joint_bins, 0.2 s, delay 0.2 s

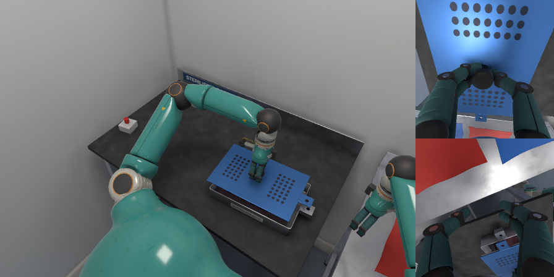R joints 127 86 -67 95 108 -109 -127, 509 -322 135, 0 0 -100, -98 20 0, 52, tips 0 -35 146, 12 34 146, -12 34 147. L joints 147 50 -87 98 -60 89 92, 454 15 108, -4 -1 -100, 97 23 -4, 11, tips 0 15 145, 12 -13 146, -12 -15 146. Torso joints 319. Base. Camera -79 -308 895, 48 52 -71, 71 -70 -3

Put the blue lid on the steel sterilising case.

128 128 128 128 128 128 128 107 128 128 128 128 128 128 128 128 128 128 127 128 128 128 128 129 0 128 128 128 128 128 128 128 128 128 128 128 128 128
